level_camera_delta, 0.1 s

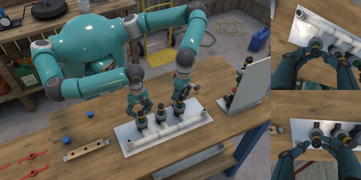R -44 744 548, 1 100 0, 88 -1 48, 31, tips 0 -24 145, 12 24 147, -12 24 146. L 142 748 625, -1 100 1, -72 0 -70, 16, tips 0 18 144, 12 -17 146, -12 -13 146. Base. Camera 1725, -6 73 68, 100 9 0

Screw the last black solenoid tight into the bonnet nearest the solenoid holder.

R501501499499441501499t500500499i500500500m500500500 L500500498498556500485t500471484i500527487m500525488 B500500500
